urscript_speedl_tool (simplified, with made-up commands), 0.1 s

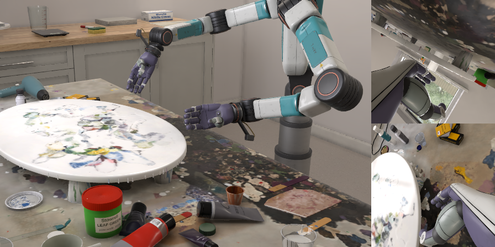R -189 438 1725, -14 41 -90, -52 74 42, 63, tips 15 9 122, 21 86 123, 4 88 123, -12 87 119, -28 93 103. L 46 453 1293, -40 -24 -88, 90 -29 -33, 57, tips 15 -13 122, 21 -83 123, 4 -87 123, -12 -87 120, -28 -88 105. Camera 593, 0 33 94, 100 -1 0

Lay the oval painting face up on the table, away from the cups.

right: speedl(in_tool([-0.015, 0.041, 0.026, 0.20, 0.38, 0.31]), a=5)
right: rq_move(96)
right: set_thumb([0.000, -0.012, 0.001])
right: set_index([0.000, 0.000, 0.000])
right: set_middle([0.000, 0.000, 0.000])
right: set_ring([0.000, 0.000, 0.000])
right: set_little([0.000, 0.015, -0.002])
left: speedl(in_tool([0.034, 0.019, -0.036, 0.30, -0.50, 0.41]), a=5)
left: rq_move(97)
left: set_thumb([0.003, -0.038, 0.002])
left: set_index([0.000, 0.023, 0.001])
left: set_middle([0.000, 0.000, 0.000])
left: set_ring([0.000, 0.000, 0.000])
left: set_little([0.001, 0.020, 0.007])
